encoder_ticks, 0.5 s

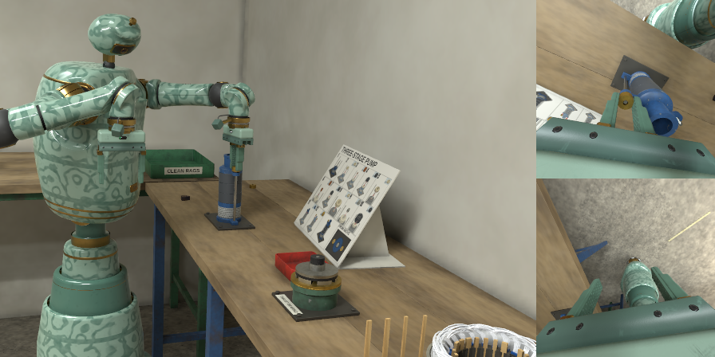R joints 138 101 -115 131 146 -136 144, 293 -431 1067, 0 -1 -100, -86 -50 0, 86. L joints 100 4 -88 75 -124 114 76, 495 -29 1046, -1 0 -100, -68 74 0, 24. Torso joints 341. Base. Camera 926 -1900 1412, -17 96 -20, 98 18 5
3617,3195,745,3539,3711,497,3681,86,3184,2092,1046,2898,633,3340,2915,24,341,0,0,2048

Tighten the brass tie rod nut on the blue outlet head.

3617,3195,744,3539,3710,497,3680,86,3232,2091,977,2897,733,3267,2229,0,341,0,0,2048
